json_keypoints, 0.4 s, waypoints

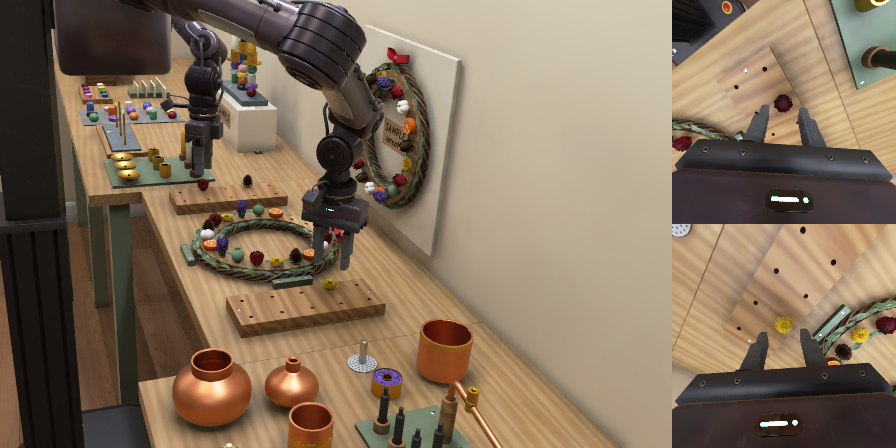R 389 -235 87, 0 0 -100, -69 72 0, 42. L 268 303 87, 0 0 -100, 56 83 0, 38. Base. Camera -73 -1307 664, 37 84 -40, 93 -37 7
{"right": {"points": [389.1, -235.2, 207.2, 410.7, -257.7, 87.2, 367.6, -212.6, 87.2]}, "left": {"points": [268.0, 303.3, 207.1, 284.5, 327.4, 87.1, 251.8, 279.1, 87.1]}, "base": [0.0, 0.0, 0.000]}

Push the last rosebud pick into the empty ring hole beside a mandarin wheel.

{"right": {"points": [389.1, -235.4, 207.1, 410.6, -257.9, 87.1, 367.5, -212.7, 87.2]}, "left": {"points": [266.8, 301.6, 166.1, 283.4, 325.7, 46.1, 250.7, 277.4, 46.1]}, "base": [-0.1, 0.1, 0.000]}
